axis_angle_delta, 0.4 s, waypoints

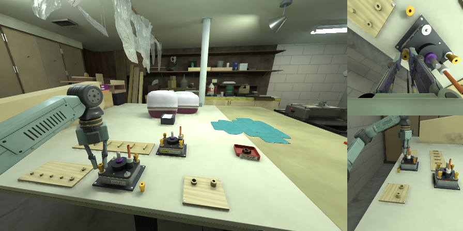R 681 83 90, 0 0 -100, 20 -98 0, 17. Base. Camera 243 -35 377, 89 -36 -28, -37 -93 0

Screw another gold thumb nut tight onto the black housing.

position: 0.1 0.0 0.1; rotation: 0.00 0.00 -1.00 29.6; gripper: 0.8
base: 0.0 0.0 0.0
